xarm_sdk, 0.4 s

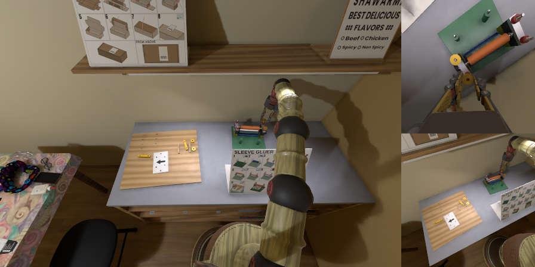R 874 -78 152, 1 0 -100, 38 92 1, 27. Base. Camera 55 207 932, 60 14 -79, 22 -98 0
arm.set_servo_cartesian([873.6, -78.2, 152.1, 179.6, 0.4, 157.5])
arm.set_gripper_position(175)
base.move(0.0, 0.0, 0.0)

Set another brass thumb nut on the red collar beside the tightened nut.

arm.set_servo_cartesian([875.0, -77.9, 146.9, 179.6, 0.3, 157.5])
arm.set_gripper_position(2)
base.move(0.2, 0.1, 0.0)
